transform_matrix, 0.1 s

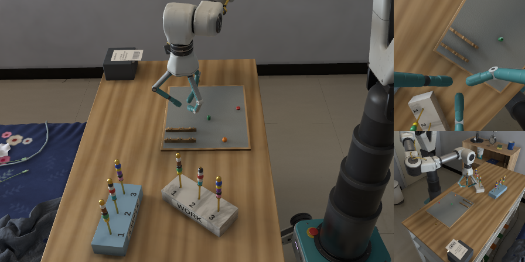R 521 -140 945, 0 0 -100, -100 4 0, 24, tips 0 -18 167, 16 9 167, -16 9 167. Base. Camera 552 836 1729, -5 -75 -66, -100 9 -4
matrix: -0.045 -0.999 -0.004 0.521 -0.999 0.045 0.003 -0.140 -0.003 0.005 -1.000 0.945; gripper: 0.024; thumb: 0.000 -0.018 0.167; index: 0.016 0.009 0.167; middle: -0.016 0.009 0.167
base: 0.000 0.000 0.000

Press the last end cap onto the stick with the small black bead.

matrix: 0.025 -1.000 -0.006 0.510 -1.000 -0.025 -0.005 -0.204 0.004 0.006 -1.000 0.938; thumb: 0.000 -0.019 0.167; index: 0.015 0.009 0.167
